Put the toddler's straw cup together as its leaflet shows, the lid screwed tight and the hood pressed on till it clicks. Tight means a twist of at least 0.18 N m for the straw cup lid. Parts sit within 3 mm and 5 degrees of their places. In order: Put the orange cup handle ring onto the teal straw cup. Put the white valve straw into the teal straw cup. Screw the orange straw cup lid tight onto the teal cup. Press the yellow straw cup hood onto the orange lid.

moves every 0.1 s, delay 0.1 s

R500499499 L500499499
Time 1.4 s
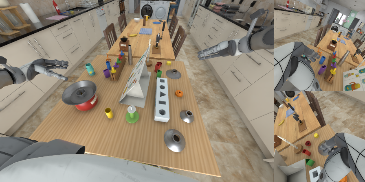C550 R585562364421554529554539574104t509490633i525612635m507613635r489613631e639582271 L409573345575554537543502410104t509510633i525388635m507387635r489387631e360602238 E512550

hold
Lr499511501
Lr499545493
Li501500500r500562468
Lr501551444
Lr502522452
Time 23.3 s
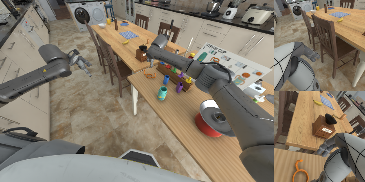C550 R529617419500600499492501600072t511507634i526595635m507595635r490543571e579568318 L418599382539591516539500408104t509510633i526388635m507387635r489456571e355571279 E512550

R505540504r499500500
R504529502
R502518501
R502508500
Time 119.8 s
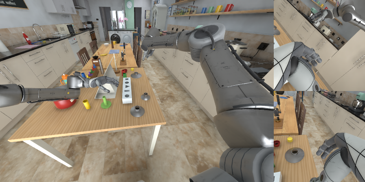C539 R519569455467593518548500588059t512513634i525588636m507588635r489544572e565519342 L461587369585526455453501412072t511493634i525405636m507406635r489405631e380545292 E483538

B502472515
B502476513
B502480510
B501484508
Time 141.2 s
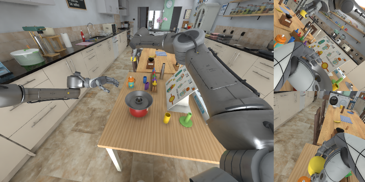C539 R494569452464593508523501597040t514522634i526577635m507578635r489546560e552523344 L462587369585525455453501412072t511493634i525405636m507406635r489405631e381545292 E483538

Rt502531491 B513519495
Rt502531491 B511515496
Rt502531491 B508512497
Rt502531491 B506508498
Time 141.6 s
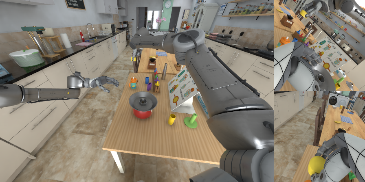C539 R494569452464593508523501597040t514522634i526577635m507578635r489546560e552523344 L462587369585525455453501412072t511493634i525405636m507406635r489405631e381545292 E483538

Rt502531491 B503505499
Rt502531491
Rt502531491
Rt502531491
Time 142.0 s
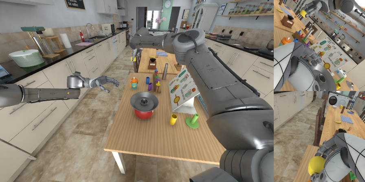C539 R494569452464593508523501597040t514522634i526577635m507578635r489546560e552523344 L462587369585525455453501412072t511493634i525405636m507406635r489405631e380545293 E483538

Rt502531491
Rt502531491
Rt502531491
Rt502531491
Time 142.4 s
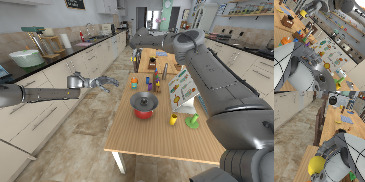C539 R494569452464593508523501597040t514522634i526577635m507578635r489546560e551523344 L462587369585525455453501412072t511493634i525405636m507406635r489405631e380546293 E483538

Rt502531491
Rt502531491
Rt502531491
R501502498t502531491
R501508497t502531491
R501518497t502531491
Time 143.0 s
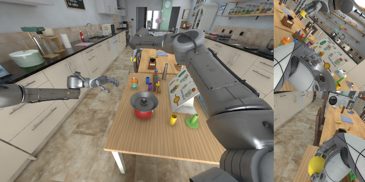C539 R494570452464593508523501597040t514522634i526577635m507578635r489546560e552523344 L462587369585525455453501412072t511493634i525405636m507406635r489405631e380546293 E483538

R502532498t502531491
R502543499t502531491
R502549499t502531491e497525506
R501550499t502531491
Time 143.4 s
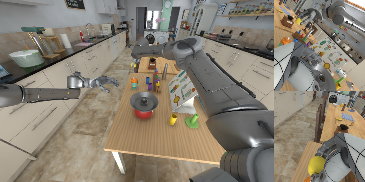C539 R494589452464593508523501597040t514522634i526577635m507578635r489546560e554531346 L462587369585526455453501412072t511493634i525405636m507406635r489405631e380546293 E483538

R501547498t502531491
R502542498t502531491
R502531498t502531491
R501519498501501501500t502531491
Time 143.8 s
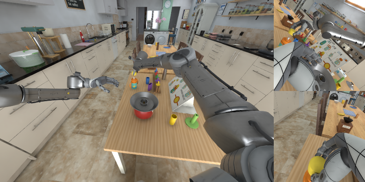C539 R494607453464593508523501597040t514522634i526577635m507578635r489546560e554541348 L462587369585525455453501412072t511493634i525405636m507406635r489405631e380546292 E483538

Rt502531491
R501501497501500500500t502531491
Rt502531491
Rt502531491
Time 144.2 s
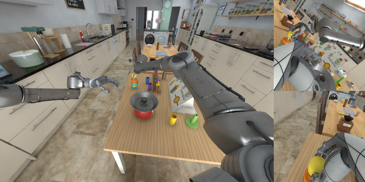C539 R495609453463593509524500597040t514522634i526577635m507578635r489546560e554543348 L462587369585525455453501412072t511493634i525405636m507406635r489405631e380546293 E483538

Rt502531491
R500501498500500499500t502531491
R499503497t502531491e489505501
R499506497500500499500t502531491
R499508497500500498500t502531491
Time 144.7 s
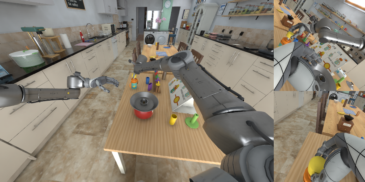C539 R494611453465593509524500597040t514522634i526577635m507578635r489546560e553543348 L462587369585525455453501412072t511493634i525405636m507406635r489405631e380545293 E483538

R499510497t502531491
R500510497t502531491
R501509497t502531491
R501507497t502531491
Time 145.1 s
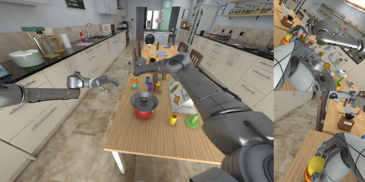C539 R494616452466594509524500597040t514522634i526577635m507578635r489546560e552546348 L462587369585525455453501412072t511493634i525405636m507406635r489405631e380545292 E483538

R500505498t502531491
R500505498t502531491
R501505497t502531491
R501507498t502531491
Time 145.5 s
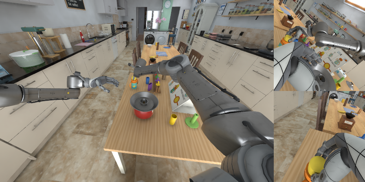C539 R494617453466593509524499597039t514522634i526577635m507578635r489546560e551547349 L462587370585526455453501412072t511493634i525405636m507406635r489405631e380545293 E483538

Rt502531491
R500507498t502531491
R500507498t502531491
Rt502531491
Rt502531491
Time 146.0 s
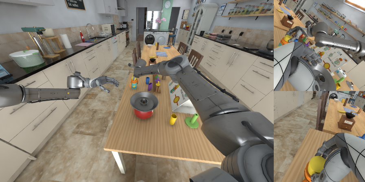C538 R494617453466593509524499597039t514522634i526577635m507578635r489546560e551548349 L461587370585525455453501412072t511493634i525405636m507406635r489405631e380546294 E483538

Rt502531491
Rt502531491
R500505498t502531491
R500503498t502531491
R500501498t502531491
R501497498t502531491
R501494498t502531491
R500492498t502531491
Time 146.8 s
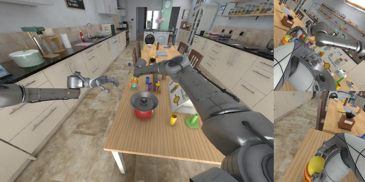C539 R494617452466594509524500597040t514522634i526577635m507578635r489546560e551547348 L462587370585525455453501412072t511493634i525405636m507406635r489405631e380545293 E483538

R500492497t502531491
R501494497t502531491
Rt502531491
Rt502531491
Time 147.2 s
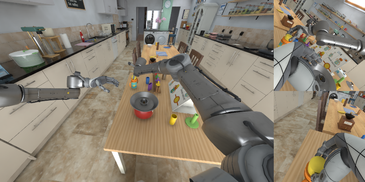C539 R494615452466594509524500597040t514522634i526577635m507578635r489546560e552546348 L462587369585526455453501412072t511493634i525405636m507406635r489405631e380545293 E483538

Rt502531491
Rt502531491
Rt502531491
R501499497t502531491
R501501497t502531491
R501503497t502531491
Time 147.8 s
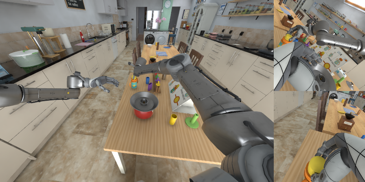C539 R494615452466594509524500597040t514522634i526577635m507578635r489546560e552546348 L462587369585525455453501412072t511493634i525405636m507406635r489405631e380545292 E483538

R500503498t501521495i498489498m500489497
R500502498t500505499i500497499m500497499
Rt500499500i500501500m500501500
R501499497
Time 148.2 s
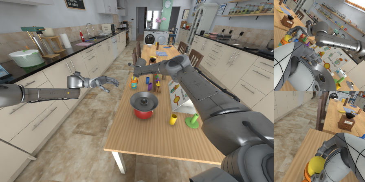C539 R494617452466594509524500597042t514520634i526578635m507579635r489546560e552547348 L462587369585525455453501412072t511493634i525405636m507406635r489405631e380545292 E483538

Ri500501500m500501500
Rt500500499i500501500m500501500
Rt500497500i500504500m500503500
Rt499493500i500508500m500508500r500498504
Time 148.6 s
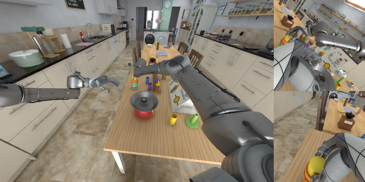C539 R494617452466594509524500597046t513519633i526581636m507582635r489546560e552547348 L462587369585525455453501412072t511493634i525405636m507406635r489405631e380545293 E483538

R501498498t499493500i500508500m500508500r500497507e492502500
R502495497t499496500m500505500r500498507
R504488496i499502500m500501500r500499506
R510479495
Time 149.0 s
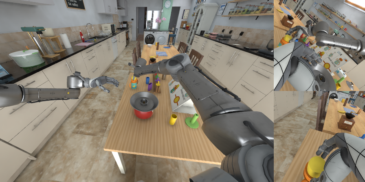C539 R495615452466594509524499597060t512512634i526588636m507589635r489543569e553544348 L462587369585525455453501412072t511493634i525405636m507406635r489405631e380545292 E483538

R515472494t500501500r500500502
R525469492
R533470490r500500501e529476494
R539476489
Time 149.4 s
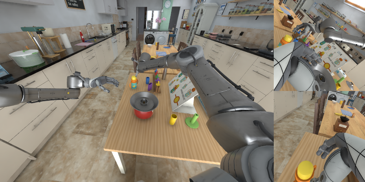C539 R505603450466594509524499597059t512513634i525588636m507589635r489543571e565534346 L462587369585525455453501412072t511493634i525405636m507406635r489405631e380545293 E483538

R539482489
R530488491
R518493494
R508497496
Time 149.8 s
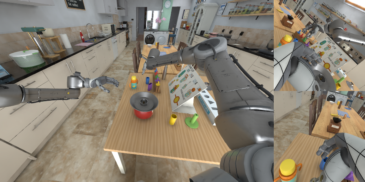C539 R517597447466593509524499597059t512513634i525588636m507589635r489543571e576529343 L461587369585526455453501412072t511493634i525405636m507406635r489405631e380546293 E483538

hold
hold
hold
hold
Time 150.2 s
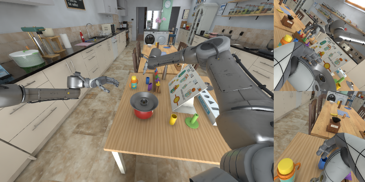C539 R518597446466594509524499597059t512513634i525588636m507589635r489543571e577529342 L462587369585525455453501412072t511493634i525405636m507406635r489405631e380546293 E483538

hold
hold
hold
hold
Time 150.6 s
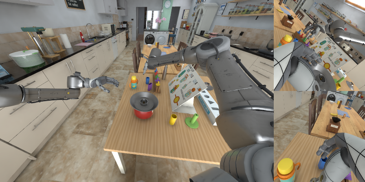C539 R518597446466594509524500597059t512513634i525588636m507589635r489543571e577529342 L461587369585525455453501412072t511493634i525405636m507406635r489405631e380546293 E483538

hold
hold
hold
hold
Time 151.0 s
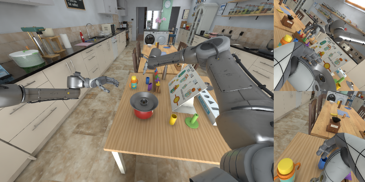C539 R518597446466594509524500597059t512513634i525588636m507589635r489543571e577529342 L461587369585525455453501412072t511493634i525405636m507406635r489405631e380546293 E483538

done
